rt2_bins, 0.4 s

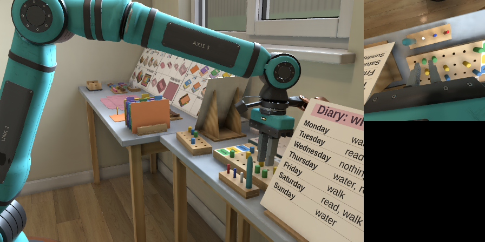R 630 -475 75, -10 2 -99, 24 97 0, 21. Camera -9 -943 404, 60 75 -28, 78 -62 -2

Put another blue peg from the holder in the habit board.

0 133 189 139 130 135 108 206
